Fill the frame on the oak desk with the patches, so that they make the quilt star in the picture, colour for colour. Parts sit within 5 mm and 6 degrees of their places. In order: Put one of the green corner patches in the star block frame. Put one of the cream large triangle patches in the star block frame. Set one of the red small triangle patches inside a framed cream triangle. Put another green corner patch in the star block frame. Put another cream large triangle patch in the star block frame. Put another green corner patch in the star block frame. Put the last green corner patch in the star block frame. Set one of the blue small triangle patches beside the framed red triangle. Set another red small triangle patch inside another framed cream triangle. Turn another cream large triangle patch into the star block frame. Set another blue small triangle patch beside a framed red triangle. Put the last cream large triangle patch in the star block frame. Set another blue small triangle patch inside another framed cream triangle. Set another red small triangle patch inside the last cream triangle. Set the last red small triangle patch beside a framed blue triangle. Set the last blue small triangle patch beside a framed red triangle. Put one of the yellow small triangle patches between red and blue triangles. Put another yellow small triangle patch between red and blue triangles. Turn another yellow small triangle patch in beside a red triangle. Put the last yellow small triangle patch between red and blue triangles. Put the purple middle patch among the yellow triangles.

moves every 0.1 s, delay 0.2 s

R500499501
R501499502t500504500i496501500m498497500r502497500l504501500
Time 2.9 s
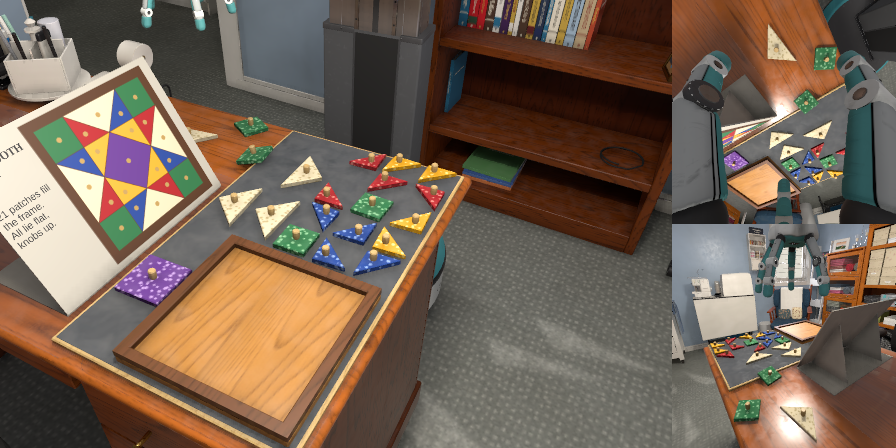C539 R430589538500600500590500457158t500410647i585472647m553573647r447573647l415472647e485451580

R502499503t500507500i493502500m496494500r504494500l507502500
R504499505t500510500i491503500m494492500r506492500l509503500
R506499507t500510500i490503500m494492500r506492500l510503500
R508500511t500509500i490504500m494491500r506491500l510504500
R510501513500499500500t500507500i490504500m494491500r507491500l510504500
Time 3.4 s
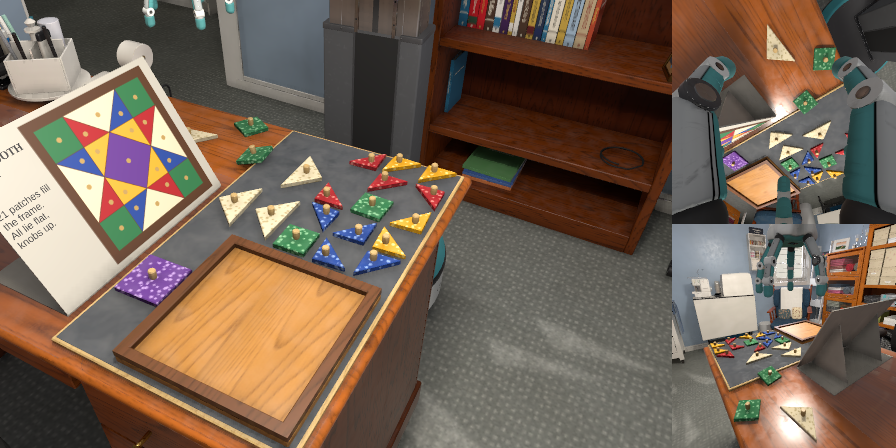C539 R431589539500600500590500457150t500417647i579474647m549567647r451567647l421474647e485451581

R512502515t500505500i490504500m494491500r506491500l510504500
R514503518500499500500t500505500i490503500m493491500r507491500l510503500
R515505519500499500500t500506500i489503500m493491500r507491500l511503500
R515506519500499500500t500507500i489503500m493491500r507491500l511503500
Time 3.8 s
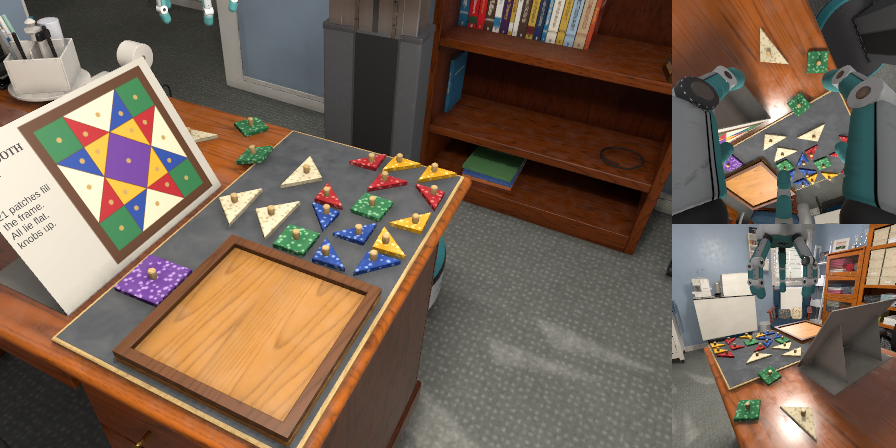C539 R435590544500600500591500458126t500427647i567479647m542557647r459556647l433479647e488449583

R515509518t500508500i489503500m493491500r507491500l511503500
R514511518500499500500t500509500i489504500m493491500r507491500l511504500
R513513517t500509500i489504500m493491500r507491500l511504500
R513514516t500509500i489504500m493490500r507490500l511504500
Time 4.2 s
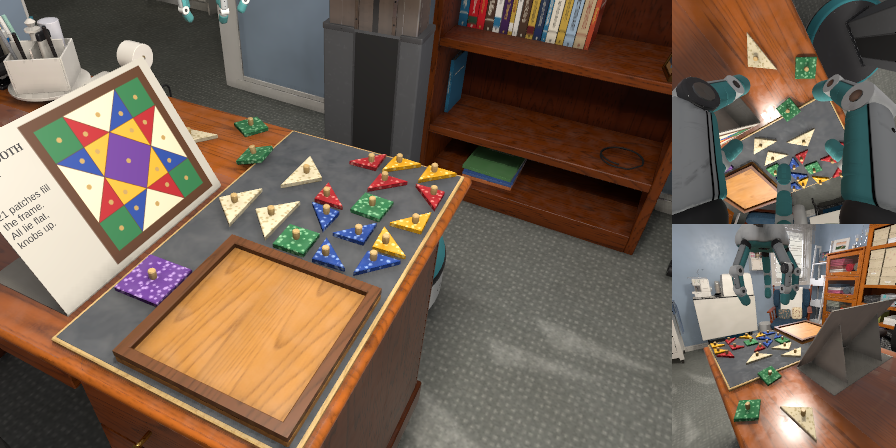C539 R442593552500600500591500459104t500435647i555482647m534546647r466546647l445482647e490448586

R512515515500499500500t500509500i489504500m493490500r507490500l511504500
R511515514t500510500i488504500m493490500r507490500l512504500
R510515512t500510500i488504500m493490500r507490500l512504500
R509514511t500511500i488504500m493490500r507490500l512504500
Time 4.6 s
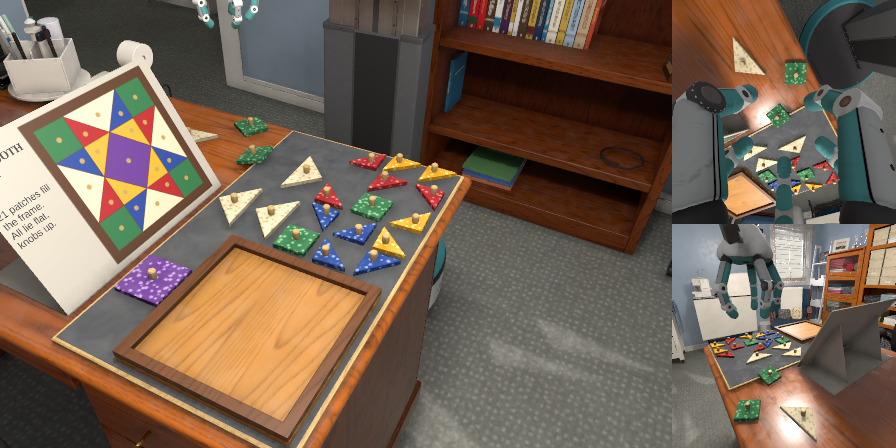C539 R447600559500600500592500460079t500446647i542486647m526535647r474535647l458486647e489448586

R506512509500499500500t500511499i488504499m493490499r507490499l512504499
R506511507t500512499i489503499m493491499r507491499l511503499
R505509506t500512500i494502500m496495500r504495500l506502500
R503506505t500512500i495501500m497496500r503496500l505501500
